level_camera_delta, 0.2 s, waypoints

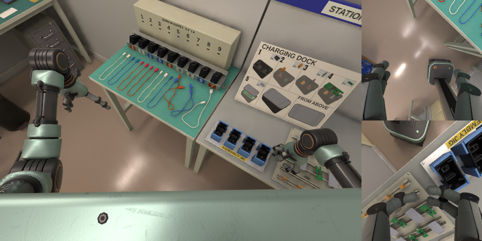R 427 753 204, 0 100 -3, -38 3 93, 15, tips 0 -17 130, 12 16 131, -12 16 131. L -367 595 383, 0 100 0, 100 0 1, 126, tips 0 75 145, 12 -74 147, -12 -74 147. Base. Camera 1645, 0 88 47, 100 0 0

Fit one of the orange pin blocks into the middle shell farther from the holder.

R523500476497546496501t500498500i500499500m500499500 L500500500500500500500 B500500500
